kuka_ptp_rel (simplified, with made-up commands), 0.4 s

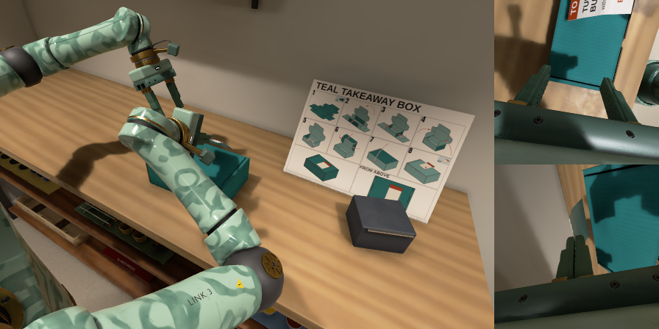R joints 69 9 -64 116 50 -115 7, 531 50 183, 82 27 -50, -48 -15 -86, 0. L joints 95 49 -68 93 134 -105 5, 543 206 201, 12 -41 -90, -96 -29 0, 69. Torso joints 301. Base. Camera 174 -379 523, 62 50 -60, 66 -74 6

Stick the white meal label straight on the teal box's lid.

R: PTP_REL {A1 0.07, A2 -3.36, A3 -0.81, A4 -1.97, A5 -0.59, A6 -2.10, A7 1.68}
L: PTP_REL {A1 -0.06, A2 0.10, A3 0.05, A4 -0.03, A5 0.03, A6 0.01, A7 -0.13}
